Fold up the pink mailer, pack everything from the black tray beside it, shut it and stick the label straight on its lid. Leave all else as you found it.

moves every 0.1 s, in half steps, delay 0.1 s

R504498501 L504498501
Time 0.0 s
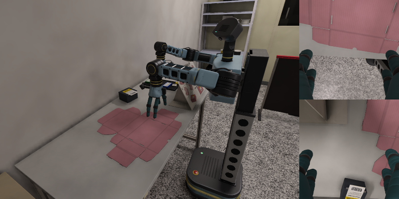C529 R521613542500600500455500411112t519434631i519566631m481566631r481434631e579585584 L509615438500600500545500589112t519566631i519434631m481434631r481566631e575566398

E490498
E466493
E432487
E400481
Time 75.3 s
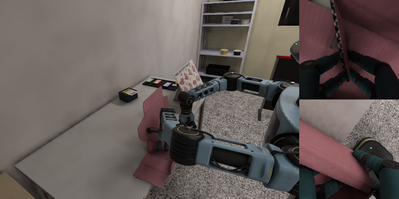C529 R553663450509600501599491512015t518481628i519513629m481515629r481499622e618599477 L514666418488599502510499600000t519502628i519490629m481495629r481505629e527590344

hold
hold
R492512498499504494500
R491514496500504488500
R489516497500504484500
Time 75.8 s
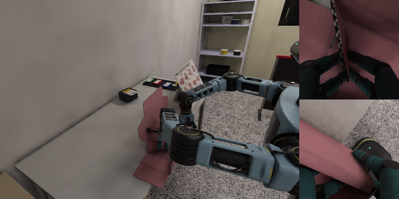C529 R553663450510599501599489512015t518482628i519513629m481515629r481500622e617599477 L514666418488599502509499600000t519502628i519490628m481495629r481505629e527590344

R489518497501504483500
R490520499501504483500t501515495i500475486r500505498
R490520499501502483500
hold
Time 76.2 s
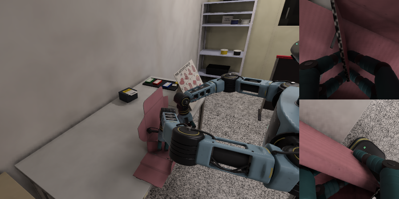C529 R553663450518598502598482512015t517483628i519514629m481516630r481500621e613599474 L514666418488599502509499600000t519502628i519490629m481495629r481505629e527590344

hold
hold
hold
R493514500497504511500
R496508500496504524500
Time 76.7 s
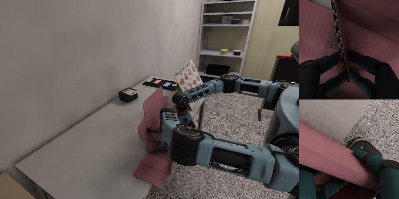C529 R553664450522598503597478513014t517483627i519514629m481516630r481500621e611599472 L514666418488599502509499600000t519502628i519490629m481495629r481505629e527590344

R497502502495504534500
R498498501495504534500t501510497i500480491m500479490r500504499
R496496500497504525500t500504498i500493497m500493497r500502499
Rt500500499i500502500m500502500r500500499
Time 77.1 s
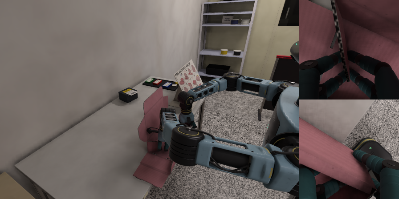C529 R553663450506600501599494513015t517482629i519513629m481515629r481499622e619599478 L514666418488599502509499600000t519502628i519490628m481495629r481505629e527590344

Rt500499499i500504501m500504501r500498500
Rt501497499i500505500m500505500r500496500
Rt501483501i500519501m500517500r500474506
Rt501479502i500523500m500520500r500472507
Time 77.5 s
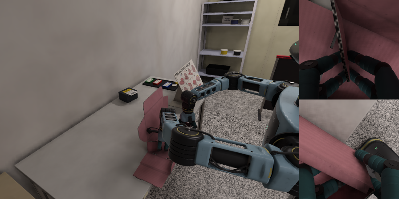C529 R552663450500600500599500512021t517480628i519517630m481520630r481497623e621599480 L514666418488599502509499600000t519502628i519490628m481495629r481505629e527590344

Rt501479502i500520501m500515501r500475507
Rt502486501i500507501m500505501r500485504
Ri500500501r500492502
Ri500497500
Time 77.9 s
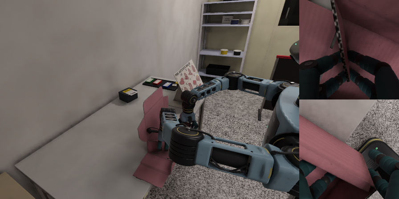C529 R552662450500600500599500511066t518456631i519538631m481537631r481470630e621599480 L514666418488599502509499600000t519502628i519490628m481495629r481505629e527590344

Rt501501500m500499500
Rt501503501
Rt500505501i500499500r500499500
Rt500506500
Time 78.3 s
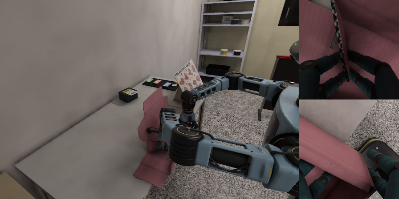C529 R552663450500600500599500511065t520454631i519536631m481536631r481466631e621599480 L514666418488599502509499600000t519502628i519490628m481495629r481505629e527590344

Rt500506500
Rt500506500
Rt499506500
Rt499506500
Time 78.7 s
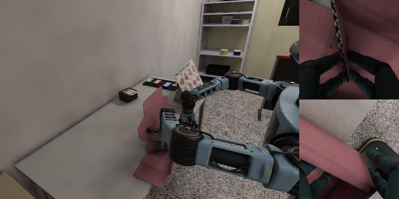C529 R552663450500600500599500511060t519459631i519535631m481535631r481466631e621599480 L514666418488599502509499600000t519502628i519490628m481495629r481505629e527590344

Rt499505500
Rt500504500
Rt500504500
hold
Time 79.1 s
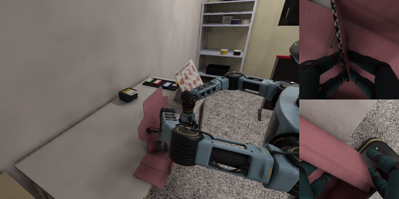C529 R552663450500600500599500511057t518462631i519535631m481535631r481466631e621599480 L514666418488599502509499600000t519502628i519490628m481495629r481505629e527590344

hold
R499502505500486500500
R499500510500470500500
R499500514500458500500t500501499
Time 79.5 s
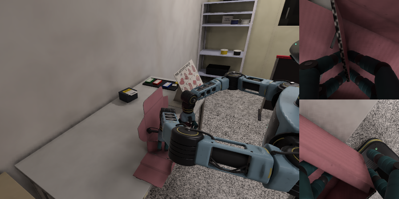C529 R552663450500600500599500513056t518463631i519535631m481535631r481466631e622599480 L514666418488599502509499600000t519502628i519490628m481495629r481505629e527590344

R500500516500454500500
R499502517500454500500
R499502517500452500500t501500500
R497504518500452500500
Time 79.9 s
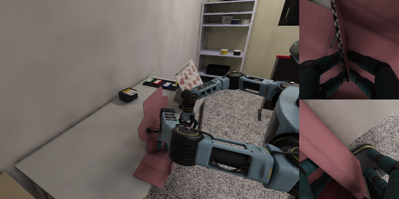C529 R553662453499600500591501541055t518463630i519535631m481535631r481466631e623599481 L514666418488599502509499600000t519502628i519490628m481495629r481505629e527590344

R496504516500452500500
R494504518500454500500e501490502
R492502517502454499500t500500501e497492499
R490502518502454499500
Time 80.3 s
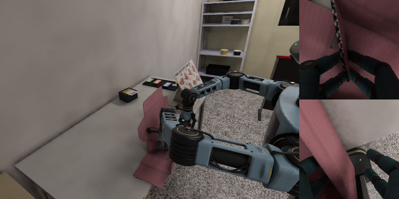C529 R553663455499600499576501565056t519463631i519535631m481535631r481466631e624598481 L514666418488599502509499600000t519502628i519490628m481495629r481505629e527590344

R488502519500454500500
R488504519499452498500
R485504518500456500500
R489504513502468499500t500501500
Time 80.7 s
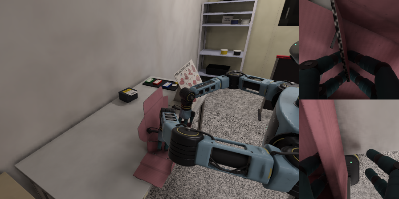C529 R551663458500600499555501583057t519462632i519535631m481535631r481465631e623598481 L514666418488599502509499600000t519502628i519490628m481495629r481505629e527590344

Rt500503499i500494499m500494499r500507499
Rt500507498i500488498m500487498r500514498
Rt500511498i500482497m500482497r500520496
Rt500506500i500490499m500490499r500514498
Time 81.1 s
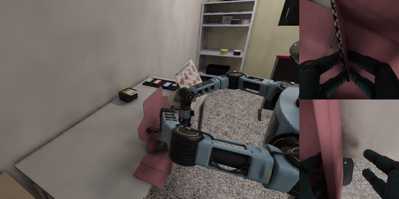C529 R551663460500600500546500589045t519467630i519528630m481528630r481468631e623598481 L514666418488599502509499600000t519502628i519490628m481495629r481505629e527590344

Rt500496501i500510501m500510501r500494500
R497500502t500496501i500512502m500512502r500494501
R496500500r500494501
R493502500i500500501m500499500r500499500
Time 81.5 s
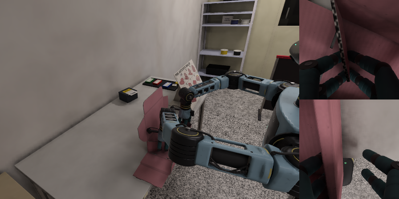C529 R551663460500600500547500589048t519466631i519531630m481531631r481466631e623598481 L514666418488599502509499600000t519502628i519490628m481495629r481505629e527590344

R490504499t500507500i500489499m500489499r500510499
R490504499t500514497i500478495m500478495r500522495
R490502499t500521494i500470489m500470489r500532490
R490502499t500518494i500474489m500474489r500529489
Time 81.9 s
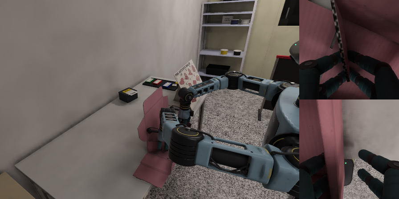C529 R550663459500600500546500589027t519474630i519518629m481518629r481475630e622598480 L514666418488599502509499600000t519502628i519490628m481495629r481505629e527590344

Rt500515496i500484494m500483494r500524492
R495500503t500508499i500498502m500498502r500515496
Rt500504501i500505505m500505505r500508499
R495500503t500502501i500506504m500506504r500506499
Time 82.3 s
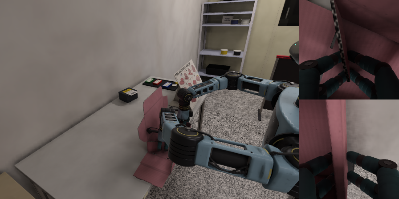C529 R548663458500600500546500589005t519482629i519503624m481503624r481482629e621598479 L514666418488599503509498600000t519502628i519490628m481495629r481505629e527590344

R494502501t500500501i500506503m500506503r500503500
R496502500t500501500i500505502m500505502r500504499
R495502499t500504498i500499499m500498499r500509497
Rt500507497i500495497m500494497r500512495
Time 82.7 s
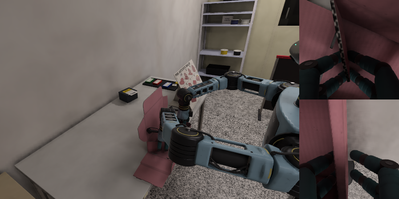C529 R548663458500600500547500589012t519481630i519509628m481509628r481482630e620598479 L514666418488599503509499600000t519502628i519490628m481495629r481505629e527590344

R495502499t500513495i500485492m500484492r500521491
R495502499t500514494i500482490m500482489r500524488
R495502499
R495502496
R494502494
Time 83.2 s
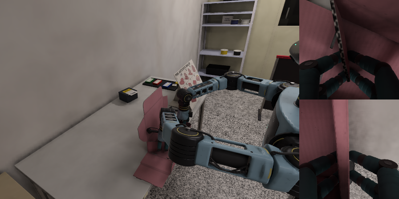C529 R548663458500600500547500588003t519486628i519506626m481506626r481486629e620598479 L514666418488599502509499600000t519502628i519490628m481495629r481505629e527590344

hold
Rt500511496i500483490m500482489
hold
R492502495
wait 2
R494508494
R494512494t500508497i500487493m500486492r500516493
Rt500503499i500495498m500495498r500506498
Rt500499500i500501500m500501500r500499500
Rt500497500i500503500m500503500r500497500
R493512497t500496500i500503500m500503500r500496500
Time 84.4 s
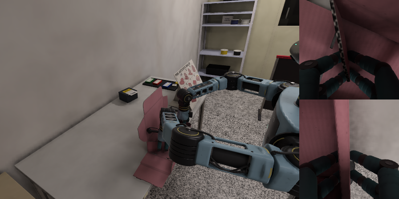C529 R548664457499600500547500588004t519486628i519507626m481507627r481487629e620598479 L514666418488599502509499600000t519502628i519490628m481495629r481505629e527590344

Rr500497500
Rt500498500r500498500
hold
R494502501502500503500
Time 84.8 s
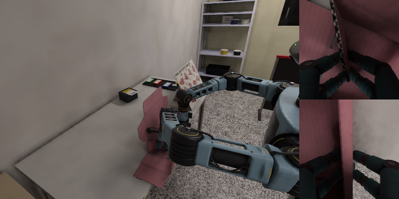C529 R547665457500600500547500588013t519482628i519511627m481511627r481482629e619599478 L514666418488599502509499600000t519502628i519490628m481495629r481505629e527590344

R477492509515500528500
R457482521529498555500
R437482531539498577500i500499500m500499500
R427488535544498584500
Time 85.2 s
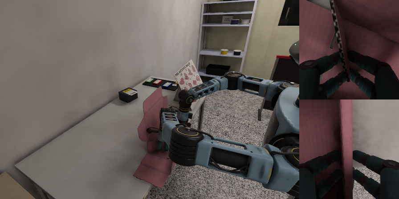C529 R545664458492600505547500588014t519481628i519511627m481511627r481481629e622598480 L514666418488599502509499600000t519502628i519490628m481495629r481505629e527590344

R436498529539498577500r500502500
R453506519531498563500r500503499
R473516509521498543500t500502500
R487526501515498528500
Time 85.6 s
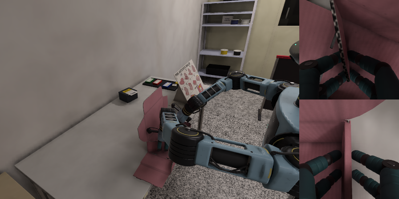C529 R533662464447580528546500589013t519481628i519511627m481511627r481480630e628600483 L514666418488599502509499600000t519502628i519490628m481495629r481505629e527590344

R493524500r500503499
R496526500i500499499
R496526500503500505500m500499499r500503500
Ri500498499
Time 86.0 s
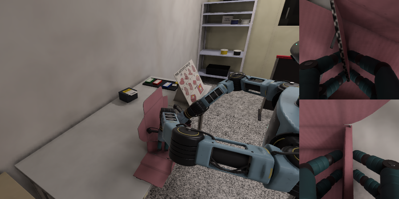C529 R532662465439573530545501589013t519483628i519512627m481512628r481482629e629602483 L514666418488599503509499600000t519502628i519490629m481495629r481505629e527590344

Rm500498499
Ri500497499
Rm500497499
Ri500496499
Rt500499503i500507504m500507504r500497502
Ri500508504r500496502
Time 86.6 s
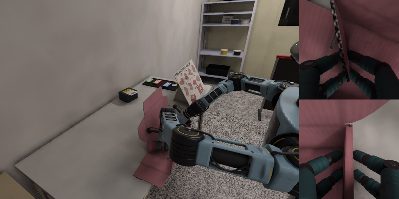C529 R532662464439574529545501589013t519483628i519512627m481512627r481483629e629602484 L514666418488599503509499600000t519502628i519490628m481495629r481505629e527590344

Rt500500502m500507503
Rt500504500
R496522505t500505500
Rt500505500
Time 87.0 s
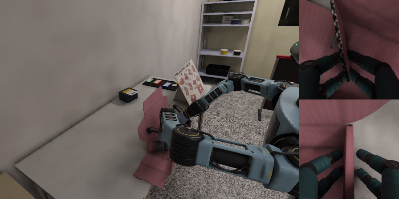C529 R532662464439574529544502590019t519484631i519519631m481520631r481479631e629602484 L514666418488599503509499600000t519502628i519490628m481495629r481505629e527590344

Rt500505500
Rt500502499i500495499m500495499r500506499
Rt500509496i500485495m500484495r500516495
Rt500516491i500474488m500474488r500527488
Rt500520489i500472484m500472484r500529484
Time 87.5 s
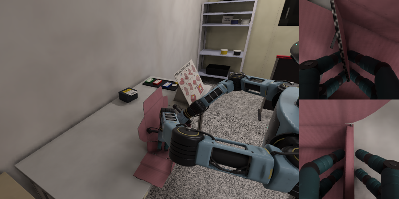C529 R532662464439574529544502590012t519487631i519515630m481515630r481484630e629602484 L514666418488599503509499600000t519502628i519490628m481495629r481505629e527590344

Ri500475486
Rt500517491i500475486m500475486r500522487
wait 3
Rt500509496i500487494m500487494r500512494
Rt500501500i500500499m500500499r500501500
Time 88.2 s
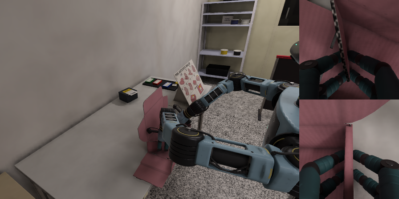C529 R532663464440574529545501589003t519491629i519511628m481511629r481491628e629602484 L514666418488599503509499600000t519502628i519490628m481495629r481505629e527590344

Rt500498500i500502500m500502500r500498500
Rt500496500i500504500m500504500r500496500
Rt500496500i500503500m500503500r500496500
hold
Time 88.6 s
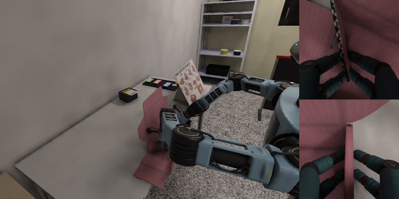C529 R532663464439574529545501590009t519489629i519514629m481514629r481489628e629602484 L514666418488599503509499600000t519502628i519490628m481495629r481505629e527590344

Rt500496501i500502501m500502501r500497501
Rt500495501i500503501m500503501r500496501
Rt500495501i500504501m500504501r500495502
R495524503i500504501m500504501r500495502
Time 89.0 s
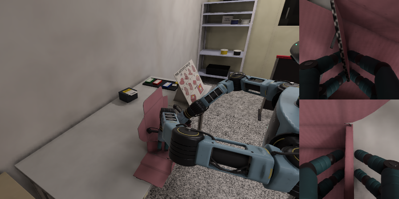C529 R532663464439574529545501589016t519484630i519516629m481516630r481485629e629602484 L514666418488599503509499600000t519502628i519490628m481495629r481505629e527590344

R495526503t500498501i500503501m500503501
Ri500502501
hold
Rt500499500
